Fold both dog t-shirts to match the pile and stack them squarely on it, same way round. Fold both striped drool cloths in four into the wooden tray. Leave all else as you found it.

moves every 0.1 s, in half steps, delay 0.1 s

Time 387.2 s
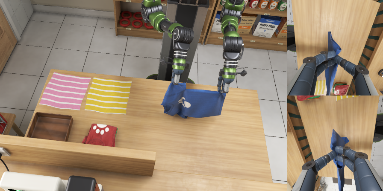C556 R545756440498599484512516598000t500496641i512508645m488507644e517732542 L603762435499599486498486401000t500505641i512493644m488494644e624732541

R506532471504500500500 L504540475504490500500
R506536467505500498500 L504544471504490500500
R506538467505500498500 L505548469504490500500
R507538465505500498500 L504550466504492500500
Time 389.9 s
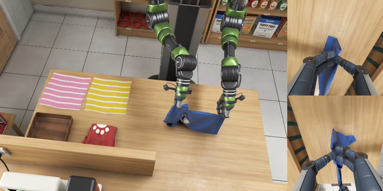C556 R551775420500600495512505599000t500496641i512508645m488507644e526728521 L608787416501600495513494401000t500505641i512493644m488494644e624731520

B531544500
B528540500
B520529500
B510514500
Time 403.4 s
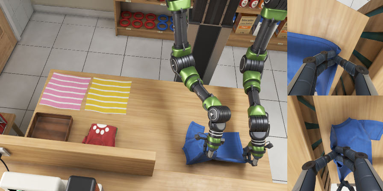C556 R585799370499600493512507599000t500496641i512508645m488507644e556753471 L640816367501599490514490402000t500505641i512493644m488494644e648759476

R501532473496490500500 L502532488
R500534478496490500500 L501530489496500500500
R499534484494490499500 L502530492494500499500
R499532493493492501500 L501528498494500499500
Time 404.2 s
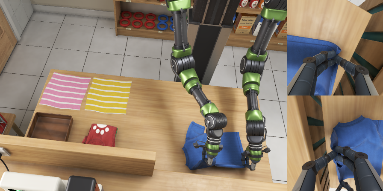C556 R585809364499599487503513599000t500496641i512508645m488507644e555752470 L641825364502599485513484402000t500505641i512493644m488494644e648759475

R499528520481496501500 L501518507489506499500
R498528521482496500500 L500518509489506499500
R498528521482496500500 L500514509489504499500
R499528524482496500500 L500512509489504499500
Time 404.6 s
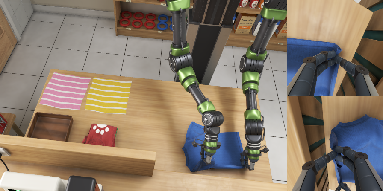C556 R585813366500598478501522598000t500496641i512508645m488507644e554755476 L641828364502598479510479403000t500505641i512493644m488494644e649759477

R499528527484496501500 L500510509489504499500
R499528531484496501500 L499508511488504498500
R499530536485496499500 L500508513487504500500
R499530540485498499500 L499506515487504500500
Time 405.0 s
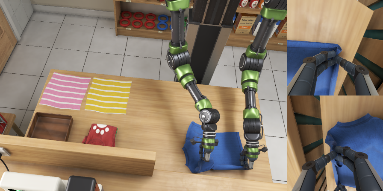C556 R585818370500595469499531595000t500496641i512508645m488507644e552757482 L641830365502597474508474404000t500505641i512493644m488494644e649760480

R500530543485498499500 L499506515487504500500
R499530545484498501500 L501506516489504499500
R499530545487498500500 L499506515489504499500
R499528545487498500500 L499504515489504499500
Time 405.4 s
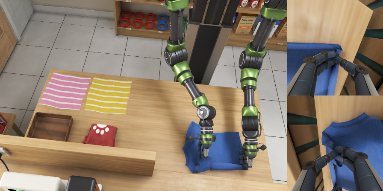C556 R585822375501592462498538592000t500496641i512508645m488507644e549759490 L641831367502595467506467406000t500505641i512493644m488494644e649761485

R498526542489498499500 L499506515489502499500
R500522538489498499500 L500504513489502499500
R500520534491498500500 L501504512491502500500
R499516527493498501500 L500502509
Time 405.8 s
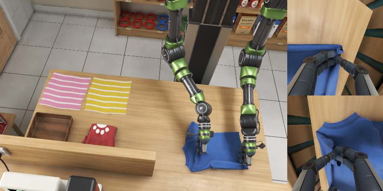C556 R585827381502590456497544590000t500496641i512508645m488506644e546760496 L641832369502593462504462408000t500505641i512493644m488494644e650761488

R499510520 L499500506
hold
hold
hold
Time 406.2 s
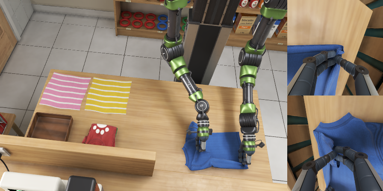C556 R585829385502588453496547588000t500496641i512508645m488506644e545761499 L641833370502592460504460408000t500505641i512493644m488494644e650761490

hold
R500500504 L500498504
R499502506503500499500 L501498507502500501500
R499506511507500499500 L501500512504500500500
R500508513511500501500 L499500515506500501500
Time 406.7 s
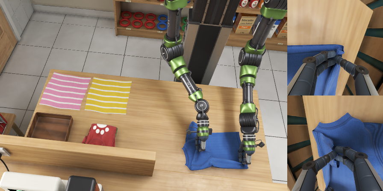C556 R585829385502589454496546589000t500496641i512508645m488506644e545761499 L641833371502592460504460408000t500505641i512493644m488494644e650761490

R499508515513500500500 L498500517507500499500
R501508514513500500500 L498500517507500499500
R500506513 L499500515507500499500
R499506511509500500500 L500500513506500501500
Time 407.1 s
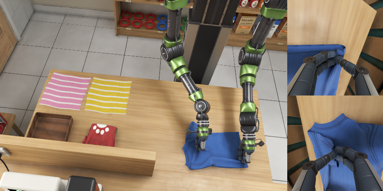C556 R585831387502592460496540592000t500496641i512508645m488506644e545761499 L641833373502593464504464407000t500505641i512493644m488494644e650761491

hold
hold
hold
hold
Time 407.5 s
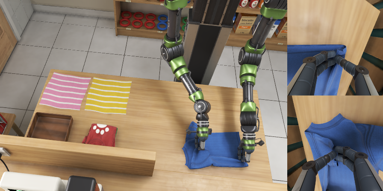C556 R585831388502593463496537593000t500496641i512508645m488506644e545761499 L641833374501594466504466406000t500505641i512493644m488494644e650761492

hold
R501500503504500500500 L501500503504500500500
R501502503509500500500t500511495m500490496 L501502503510500498500t500489495m500510496
R500504504518500500500t500509496i500490496m500492497 L501504503518500500500t500491496i500510496m500509496
R500506504524500501500 L500504504525500500500i500509496m500508496
R500506504529500501500t500505498i500493498m500495498 L498504504529500501500t500495498i500506498m500505498
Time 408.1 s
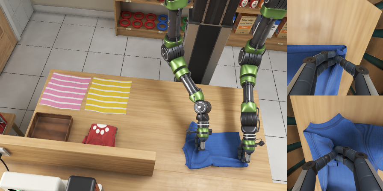C556 R585832389501594466496534594000t500496642i512508645m488507645e546760498 L641833374502595470504470405000t500505642i512493645m488494645e650761490

R500506504531500501500t500496502i500501500m500503500 L498502504530500502500t500504502i500498501m500497501
R499504506529500501500t500490503i500506501m500507501 L499502506527500501500t500509504i500494502m500492502
R501502507525500500500t500488504i500507502m500509502 L499498506524500501500t500512504i500491502m500490502
R500500509522500500500t500488502i500509501m500510501 L498498508521500500500t500511502i500491501m500491501
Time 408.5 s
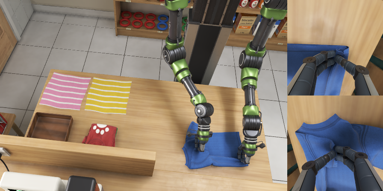C556 R585833389501598481496519598000t500492643i512510645m488509645e548760493 L641834375501599484504484401000t500509643i512491646m488492645e650760484

R500498509521500500500t500494501i500505501m500506501 L498496508518500500500t500505501i500495501m500495501
R499498511520500501500t500493500i500507500m500507500 L499496511518500500500t500505500i500494500m500494500
R499498511520500501500t500496500i500504500m500504500 L500496509517500502500i500496500m500496500
R499498511520500501500t500493500i500508500m500507500 L500496509515500501500t500506500i500494500m500494500
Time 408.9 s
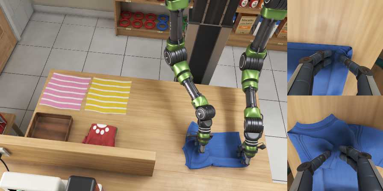C556 R585833391500600492496508600020t500481646i512518647m488518646e549759489 L641834376500600495504495400019t500518646i512483647m488483647e649760481

R499496511518500500500t500497500i500504500m500504500 L500496509515500501500t500503500i500497500m500497500
R499496511516500499500t500494500i500507500m500507500 L500496509513500500500t500505500i500495500m500495500
R500496509512500499500t500496500i500504500m500504500 L498496508512500499500
R500496509509500500500t500495500i500505500m500504500 L499496506t500503500i500496500m500496500
